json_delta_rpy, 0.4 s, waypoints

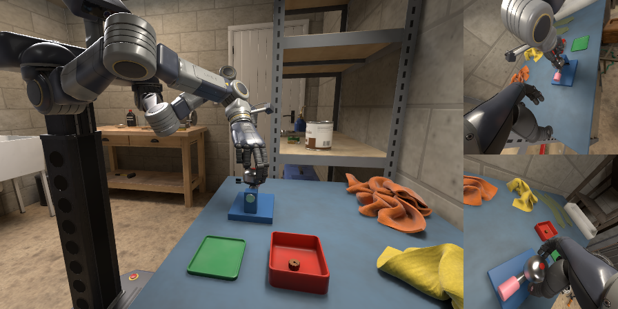R 584 -143 106, 0 0 -100, 49 -87 0, 62, tips 15 8 124, 24 85 125, 6 85 125, -10 40 66, -21 39 59. L 521 80 183, 0 0 -100, -71 70 0, 55, tips 15 -12 124, 24 -82 125, 6 -82 126, -10 -40 66, -21 -39 59. Base. Camera 637 -707 279, -19 96 -21, 98 19 -1

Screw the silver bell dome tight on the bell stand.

{"right": {"position": {"x": -0.9, "y": 0.1, "z": -0.6}, "rotation": {"roll": 0.4, "pitch": 0.1, "yaw": 49.7}, "thumb": {"thumb_x": 0.1, "thumb_y": 0.0, "thumb_z": 0.0}, "index": {"index_x": 0.0, "index_y": 0.2, "index_z": 0.0}, "middle": {"middle_x": 0.0, "middle_y": 0.2, "middle_z": 0.0}, "ring": {"ring_x": 0.0, "ring_y": 0.1, "ring_z": 0.3}, "little": {"little_x": 0.3, "little_y": 0.5, "little_z": -0.5}}, "left": {"position": {"x": 0.3, "y": -0.3, "z": -0.1}, "rotation": {"roll": 0.1, "pitch": 0.0, "yaw": 0.0}, "thumb": {"thumb_x": 0.1, "thumb_y": -0.1, "thumb_z": 0.0}, "index": {"index_x": 0.0, "index_y": -0.2, "index_z": 0.0}, "middle": {"middle_x": 0.0, "middle_y": -0.1, "middle_z": 0.0}, "ring": {"ring_x": -0.1, "ring_y": 0.0, "ring_z": 0.0}, "little": {"little_x": 0.3, "little_y": 0.1, "little_z": 0.0}}, "base": {"forward": -0.1, "left": 0.1, "turn_left": 0.0}}
